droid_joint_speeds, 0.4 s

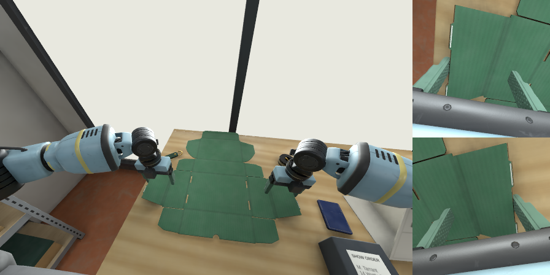R joints 102 51 -90 107 79 -81 -122, 478 -242 42, 1 4 -100, -1 -100 -4, 91. L joints 102 47 -90 107 80 -82 -120, 478 222 43, -1 -3 -100, 0 -100 3, 90. Torso joints 418. Base. Head 6 41. Camera 192 9 534, 75 8 -65, 10 -99 0

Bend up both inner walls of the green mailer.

[0.27, -0.16, 0.08, 0.08, 0.23, -0.23, 0.22, 0.18, 0.21, -0.17, 0.15, 0.07, 0.21, -0.25, 0.21, 0.19, 0.000, 0.000, 0.000, 0.000, 0.00, 0.00]
